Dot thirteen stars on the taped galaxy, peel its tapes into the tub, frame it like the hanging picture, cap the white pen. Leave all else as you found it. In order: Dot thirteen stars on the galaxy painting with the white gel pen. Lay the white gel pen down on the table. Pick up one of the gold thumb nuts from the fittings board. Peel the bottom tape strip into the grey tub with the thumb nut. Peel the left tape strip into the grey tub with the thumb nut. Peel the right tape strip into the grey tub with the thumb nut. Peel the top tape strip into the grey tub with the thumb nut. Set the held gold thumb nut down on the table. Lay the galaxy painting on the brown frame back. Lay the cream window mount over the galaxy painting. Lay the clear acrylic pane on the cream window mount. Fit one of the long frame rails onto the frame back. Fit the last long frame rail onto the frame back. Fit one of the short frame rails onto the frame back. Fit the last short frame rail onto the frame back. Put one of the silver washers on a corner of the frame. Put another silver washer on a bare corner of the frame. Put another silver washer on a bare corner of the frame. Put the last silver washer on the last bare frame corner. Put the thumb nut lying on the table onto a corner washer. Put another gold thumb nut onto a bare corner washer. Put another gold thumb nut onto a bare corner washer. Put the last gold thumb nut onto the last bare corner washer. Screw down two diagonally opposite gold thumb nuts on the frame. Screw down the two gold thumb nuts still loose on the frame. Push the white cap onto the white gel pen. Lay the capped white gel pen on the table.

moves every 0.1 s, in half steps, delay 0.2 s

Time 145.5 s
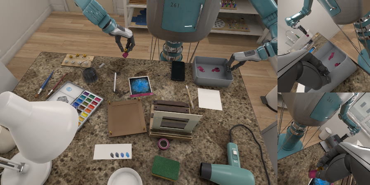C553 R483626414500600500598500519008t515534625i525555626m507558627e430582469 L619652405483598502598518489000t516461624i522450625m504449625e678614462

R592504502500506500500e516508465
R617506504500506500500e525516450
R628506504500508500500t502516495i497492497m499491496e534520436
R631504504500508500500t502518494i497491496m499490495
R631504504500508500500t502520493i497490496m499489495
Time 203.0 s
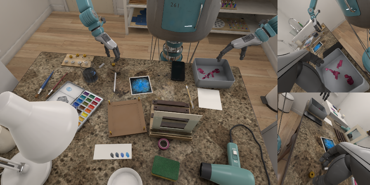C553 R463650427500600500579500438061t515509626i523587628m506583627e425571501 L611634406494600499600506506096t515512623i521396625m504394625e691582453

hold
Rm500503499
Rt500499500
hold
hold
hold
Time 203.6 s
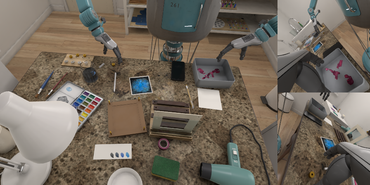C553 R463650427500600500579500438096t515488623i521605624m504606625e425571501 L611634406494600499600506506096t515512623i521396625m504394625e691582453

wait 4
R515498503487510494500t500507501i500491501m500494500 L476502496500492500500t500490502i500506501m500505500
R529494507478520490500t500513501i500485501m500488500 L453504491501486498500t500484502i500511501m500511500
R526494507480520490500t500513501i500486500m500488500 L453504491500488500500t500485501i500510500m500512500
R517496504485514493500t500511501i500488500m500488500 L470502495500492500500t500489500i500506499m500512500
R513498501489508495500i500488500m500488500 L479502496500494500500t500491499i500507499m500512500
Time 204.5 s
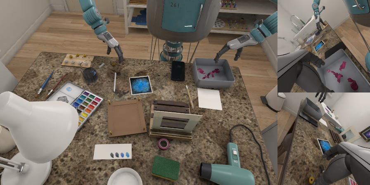C553 R467650428504599490573491432085t515495624i521593625m504598625e425568504 L605635405495600499599505513082t515501625i521405627m504402625e688590451

R512498503491508496500i500487500m500488500 L481502497500496500500t500488500i500510500m500512500
R512498503492508495500t499501498i500488500m500488500 L481502497500496500500t500488500i500511500m500512500
R511498502492508495500t499507499i500489500m500488500 L481502497500494500500t500496500i500511500m500511500
R511498502491508496500t500510499i500495500m500488500 L481502497500494500500t500498500i500505500m500505500
R512498503491508496500t500511500i500496500m500495500 L481502497500496500500t500498500i500505500m500504500
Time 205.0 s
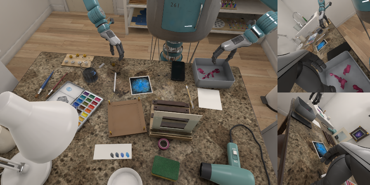C553 R471649428508598479565480427054t515506625i521573625m504577625e426566507 L599636403495600499598505518048t515484625i521420626m504422625e683598447

R515496503492508495500t500512500m500496500 L481502497500496500500
R515496503492508495500t500503500i500499500m500499500e499484487 L481502497500494500500e493510493
R511498502491508496500t500503499i500496499m500497499e498482482 L481502497500494500500t500490498i500508498m500504499e485518490
R512502503492508497500t500502500i500500501m500499500e496490488 L481502497500494500500t500498500i500502500m500501500
R518500502489512495500t500505500i500501500 L474504495500494500500t500501500i500499500m500499500
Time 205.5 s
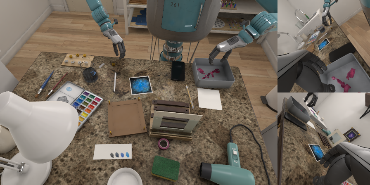C553 R474648428510595471558470424036t515518624i521569625m504570625e426563506 L594636403495600499597505523039t515480624i521427625m504427625e679603444

R539494506473526487500 L440506490500484500500
R563492512454542480500t500504500i500498499m500499500 L401510484501474498500t500502500
R573492519443550475500t500501500i500500501m499500500 L378512478501468498500
R576494523437550471500t500503500i500498500m500499500 L374512478499466497500
R577504543434538469500t500501500i500501500m500501500 L373512479499466497500
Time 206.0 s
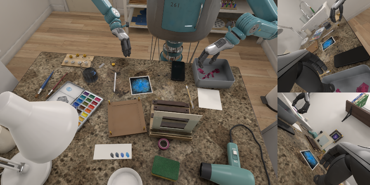C553 R484647429511584446536446424030t515524624i521568625m504569625e425568504 L578638400496600499593504537040t515481624i521426625m504426625e668613437

R575516565432522473500 L373512479500466500500
R563532586437500480500 L373512479500466500500
R546548594444480487500 L374514478500464500500
R529570573455478492500e556576498 L374514478498464499500
R513586542466484494500e564578486 L374514478499466497500
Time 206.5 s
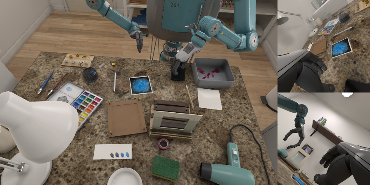C553 R503650447515533407505406467030t515525624i521569625m504570625e440612505 L542641393498600499575502567040t515481624i521426625m504426625e624626424

R505578515478492498500e559564486 L374516478501466498500e374470492
R499560502488498500500e547544490 L375518479500466500500e387444479
R498534496494500501500 L388538482500470500500e405436477
L407562482500474500500e419442488
L445572486500484500500e453464496
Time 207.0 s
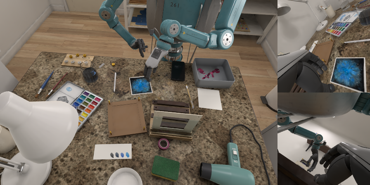C553 R506666453523514404503401487030t515525624i521569625m504570625e452625503 L511645388500600499553501585040t515481624i521426625m504426625e597619421

L481566492e487482494
R500500500 L502544497e506496494
L506520499e508500495
hold
hold
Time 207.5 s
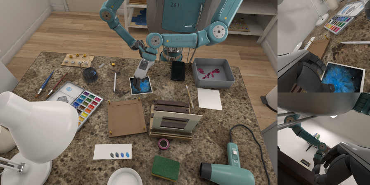C553 R506666452523514404504401487030t515525624i521569625m504570625e453626502 L502659385500600499545500589040t515481624i521426625m504426625e586610419

L503508499
L502516501502500501500e504498498
L503520502e505496496
L503518507502502501500e506498494
L503512525500504500500e510498492
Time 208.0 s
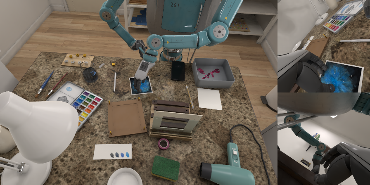C553 R506666452523514404504401487030t515525624i521569625m504570625e453626502 L502661386500600500545500589040t515481624i521426625m504426625e586610418

L502504544500508500500e512496489
L504506557501510498500e512502496
L504506557501510498500e511510502
L504506557503508499500e508514505
L504506560503508499500e507514507
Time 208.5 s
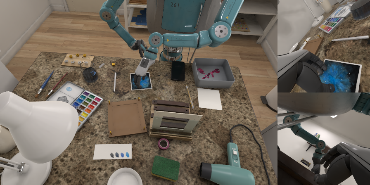C553 R506666452523514404504401487030t515525624i521569625m504570625e453626502 L502663395500600500550501586040t515480624i521426625m504425625e589610417

R500500500 L504506560501510498500
L504506560501510498500
L502506559501510498500
L502506559501508498500e502522518
L501506560503508499500t500501501m501501501
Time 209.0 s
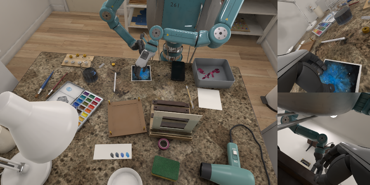C553 R506666452523514404504401487030t515525624i521569625m504570625e453626502 L503663411500600500558501581040t515480624i521426625m504425625e590614419

L504506560503510499500
L504506560500510500500
L504506557501510498500e498520522
L502508549501508498500m500501500e498524525
L503508535e500522522
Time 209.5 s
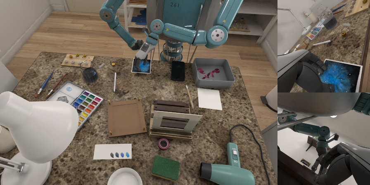C553 R506666452523514404504401487030t515525624i521569625m504570625e453626502 L503663426499600500565501576040t515480625i521426625m505425626e590618423

L503506521e500514514
L502506508503502499500
hold
L502506501500500500500
Lt501501499
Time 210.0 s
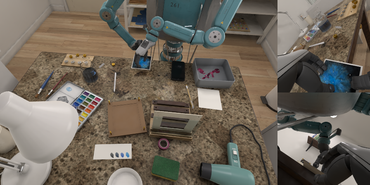C553 R506666452523514404504401487030t515525624i521569625m504570625e453626502 L503663430499600500567500575040t514481625i521426625m504426625e590621426

Lt502501499
R499500497 Lm499501499
R499500490
R499502480501502498500 L500506500
R499502473
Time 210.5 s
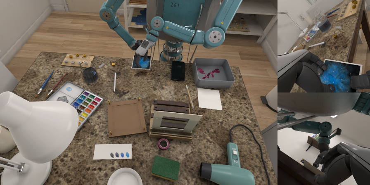C553 R506666451523514404504401487030t515525624i521569625m504570625e453626502 L503663431499600500566501575040t516481624i521426625m504426625e590621426

R499500473 Lm500499500
R498500484
Lt500495500i500503500m501501500
R500500500 Lt500490499i500506499m501503500
Lt501486498i500509498m500504499
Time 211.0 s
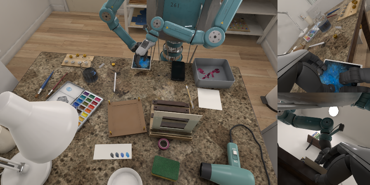C553 R505667447522514404503401486030t515525624i521569625m504570625e453627500 L503663430499600500566501575041t516482624i521426625m504426625e590621426

Rt500502500i500498500m500498500 Lt500490499i500507499m500503500
Rt500504500i500495500m500495500 Lt500495499m500502500
Rt500504500 Lt500499500i500499501
Rt500504500i500495500m500495500 Lt500500501
Rt500504500i500495500m500495500 Lt499501501
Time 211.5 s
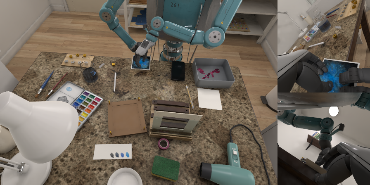C553 R505667447522514404503401486024t515527624i521566625m504567625e453627500 L503663431499600500566500575027t516473623i521433624m504429624e590621426

Ri500495500m500495500
Rt500504500i500495500m500495500 Lm500502500
Rt500504500i500495500m500495500
Rt500504500i500495500m500495500 Lm500501501
Rt500504500i500495500m500495500
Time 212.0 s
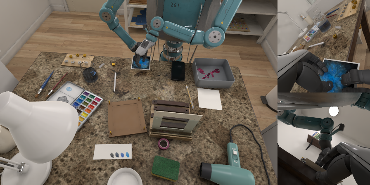C553 R505667447522514404503401486010t516533624i521558625m504558625e453627500 L503663431499600500566500575026t516473624i521433625m504431624e590621426

Rt499504500i500494500m500495500 Lt500502500
Rt499504500m500495500
Rt500504500i500494499m500495500
Rt500505500i500494499m500494500
Rt500506499m500494499
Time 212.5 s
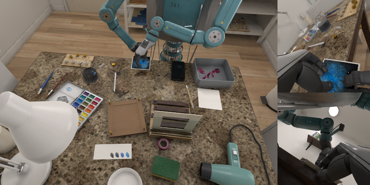C553 R505667447522514404503401486000t515538625i521552626m504552626e453627500 L503663431499600500566501575026t516474624i521433625m504432625e590621426

Rt500505498m500497498
Rt501510497i499494498m500496497
Rt501512496i499492497m500495497 L503502499
L503482499
L504454498
L514424493500502500500
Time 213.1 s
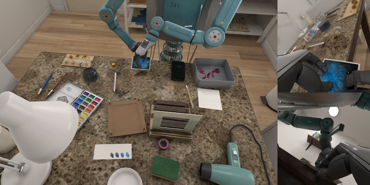C553 R505667447522514404503401486000t515538625i522549625m503551626e453627500 L503663431499600500566500575027t516474624i521433625m504432625e590621426

L533410483499504502500t500506501i500493501m500494500e515462455
L562428466497504505500e551458436
L587456454495506504500e587470440
L600474448495508504500e613484454
L603478448496508507500e625490469
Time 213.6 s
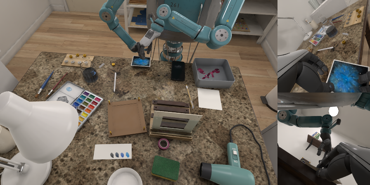C553 R505667447522514404503401486000t515538625i522549625m503550626e453626500 L513645426497600498568503573038t515479625i521427626m504427625e600613414

L603482448496508507500e631494485
L603482448494508506500e635486494
L603482448494508506500e637472503
L603480448494506506500e640460512
L603482448496506507500
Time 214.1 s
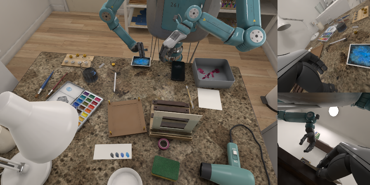C553 R505667447522514404503401486000t515538625i522549625m503550626e453626500 L540639412491599493573511567040t515480625i521426626m504426625e635609411

L603482448496508507500
L604482446494508506500
L602480445494508506500
L601482447496508507500
L603482448496508507500
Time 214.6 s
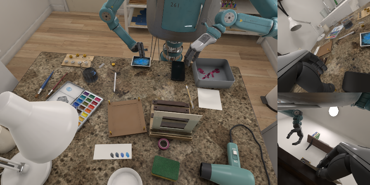C553 R505667447522514404503401486000t515538625i522549625m503550626e453626500 L568634398484598489577519561040t515480625i521426626m504426625e670594423

L604482446496508507500
L602480445494508506500
L600482448494506506500
L599482450496506507500
L598482449496508507500
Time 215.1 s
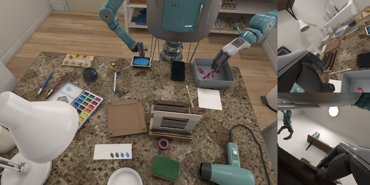C553 R505667447522514404503401486000t515538625i522549625m503550626e453626500 L592629386478597486580526554040t515480625i521426626m504426625e686579439

L596482448493508507500
L582484458494506506500
L561486468497506505500
L533492483
L512498493
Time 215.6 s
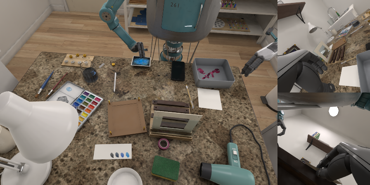C553 R505667447522514404503401486000t515538625i522549625m503550626e453626500 L619624372471594483581534548040t515480625i521426626m504426625e691572449

hold
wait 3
L499500502
L497500501
hold
hold
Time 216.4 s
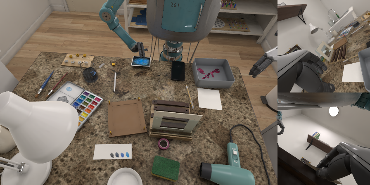C553 R505667447522514404503401486000t515538625i522549625m503550626e453626500 L622623371470594483581534547040t515480625i521426626m504426625e691572449

hold
R500494500
R500484500503500499500
R500468500511500498500
R499452502521500497500m501496498
R498434503539500494500
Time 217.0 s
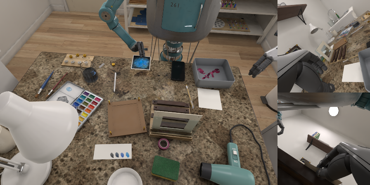C553 R505665447522515404503401485000t515538625i522549625m503550626e452625501 L621623371470594483581534547040t515480625i521426626m504426625e691572449

R495420504555500493500
R493418486560498491500
R487422461556496491500
R484442430540494493500 L500502500
R480470406519492496500
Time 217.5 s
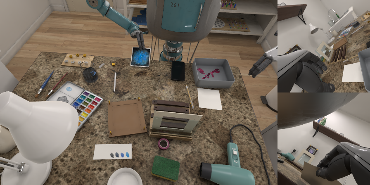C553 R504648445524554419498417444000t515538625i522549625m504549626e432599505 L621623371470594483581534547040t515480625i521426626m504426625e691572449

R476492394507492500500
R474500390504492500500e493492462
R472500389502492501500
R473500387502492501500
R472500389503492499500
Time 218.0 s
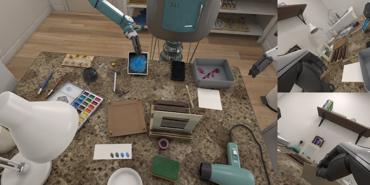C553 R499643420530566431502427432000t515538625i522549625m504549626e428591497 L621623371470594483581534547040t515480625i521426626m504426625e691572449

R472498389503492499500
R472500389503492502500
R473500387503492502500
R473500387503492502500
R474500390504494500500e519522434
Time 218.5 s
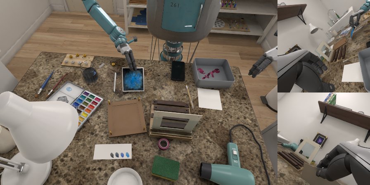C553 R492643391535568436508429430000t515538625i522549625m504549626e430596485 L621623371470594483581534547040t515480625i521426626m504426625e691572449

R474500390503494499500e524520430
R474502390503492502500e526508419
R475504405503494502500e524488418
R482502429502496501500
R488500459
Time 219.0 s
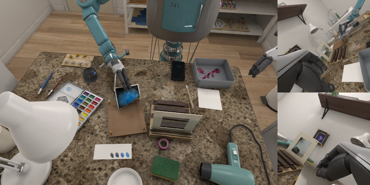C553 R486643362539570440514431429000t515538625i522549625m504550626e436598465 L621623371470594483581534547040t515480625i521426626m504426625e691572449

hold
hold
R500500500
hold
hold
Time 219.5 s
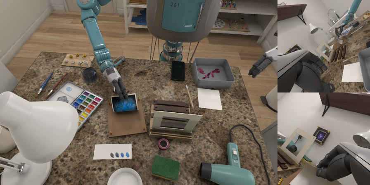C553 R484643354540570441515432429000t515538625i522549625m504550626e438596460 L621623371470594483581534547040t515480625i521426626m504426625e691572449

hold
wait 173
R500496504498498499500
R499492509494498498500
R499486513489500498500
R498482518485500497500
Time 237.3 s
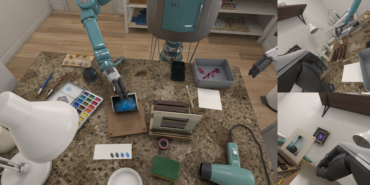C553 R484642355541569441516431430000t514538625i522549625m504550626e438596460 L621623371470594483581534547040t515480625i521426626m504426625e691572449

R497480519484500499500
R497480519484500499500
R496480521483500496500
R499480521483500496500
R499484516487500499500
